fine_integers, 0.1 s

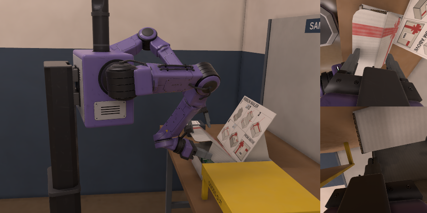R 473 -106 108, 90 -24 -36, 27 96 3, 2. L 496 16 195, 30 -8 -95, 92 -23 31, 70. Base. Camera -151 -1120 603, 36 90 -24, 93 -36 2
47310,-10566,10762,2802,19226,-1536,177,49554,1579,19521,22745,17717,2768,7022,0,0,0

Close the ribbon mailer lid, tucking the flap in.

47371,-10579,10727,2851,19365,-1534,24,49943,1528,17697,22587,17579,3051,7020,2,0,0
